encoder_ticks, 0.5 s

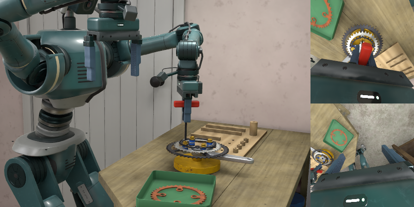R joints 147 57 -129 83 -63 105 -138, 436 -400 1206, 0 1 -100, -39 -92 0, 110. L joints 105 17 -101 92 104 -83 -75, 449 20 1018, 0 0 -100, -53 85 0, 18. Torso joints 406. Base. Camera 945 -1261 1339, -42 89 -20, 90 43 1
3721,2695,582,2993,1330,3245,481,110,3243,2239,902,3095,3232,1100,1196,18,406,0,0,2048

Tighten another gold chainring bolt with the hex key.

3722,2695,582,2993,1330,3245,481,110,3291,2264,865,3112,3273,1117,1634,0,405,0,0,2048
